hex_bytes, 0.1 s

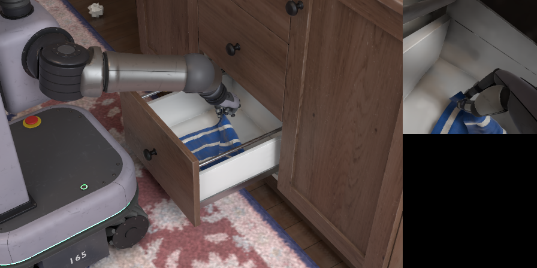R 40 1244 1486, -21 96 20, 93 13 34, 0, tips 13 31 105, 15 43 106, 6 37 53, -9 35 48. Camera 1402, -1 66 75, 100 2 0

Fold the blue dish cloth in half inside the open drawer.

7EB77A8118617A97C8FFF800800800800800800800800800800800800
